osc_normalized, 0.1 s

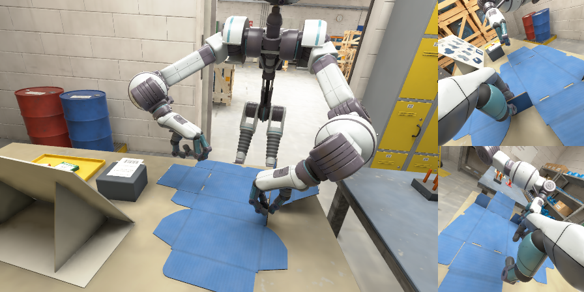R 759 -160 106, 2 13 -99, 17 98 13, 28, tips 24 25 133, 25 91 135, 8 54 93. L 848 113 56, -14 -1 -99, 0 100 -1, 0, tips 22 -47 153, 30 -64 154, 6 -64 153. Base. Camera 1394 99 498, -87 -23 -44, -28 96 6

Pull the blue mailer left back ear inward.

[0.000, 0.000, 0.000, 0.000, 0.000, 0.000, 0.53, 0.000, 0.000, 0.000, 0.000, 0.000, 0.000, 0.000, 0.000, 0.000, -0.006, -0.002, 0.007, 0.000, 0.000, 0.000, 1.00, 0.000, 0.000, 0.000, 0.000, 0.000, 0.000, 0.000, 0.000, 0.000, 0.000, 0.000, 0.000]
